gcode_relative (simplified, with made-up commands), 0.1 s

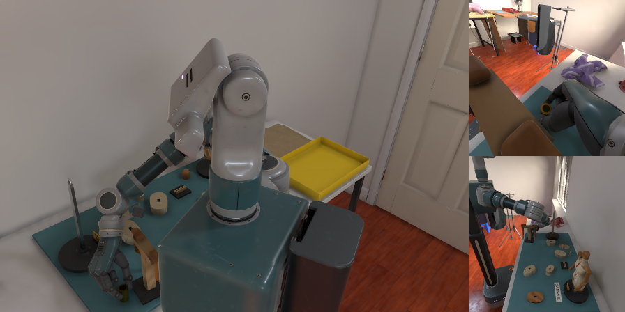R 368 -79 48, -47 4 -88, 5 100 2, 9, tips 15 29 124, 15 62 125, 6 44 69, -10 40 61, -21 39 54. Base. Camera -131 436 891, 33 -78 -54, -90 -42 5

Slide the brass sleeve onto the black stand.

G91 G1 X3.6 Y-1.0 Z12.7 A0.0 B0.0 C-0.5 S0.0
M100 (middle) 0.0 0.1 -1.4
M100 (ring) 0.1 0.5 -1.5
M100 (little) -0.2 0.7 -1.0
